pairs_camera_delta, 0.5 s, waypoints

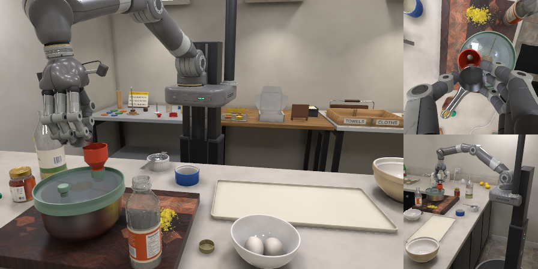R -302 -9 681, 13 95 28, -7 29 -96, 52, tips 0 -35 175, 30 26 177, 0 40 178, -30 29 177. Base. Camera 445, 0 -96 -28

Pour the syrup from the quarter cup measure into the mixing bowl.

position x=+0 y=+0 z=+0 grip=-15 thumb thumb_x=+0 thumb_y=+12 thumb_z=-3 index index_x=+0 index_y=+0 index_z=-1 middle middle_x=+0 middle_y=-18 middle_z=-3 ring ring_x=+0 ring_y=-3 ring_z=-1 | base forward=+0 left=+0 turn_left=+0.0
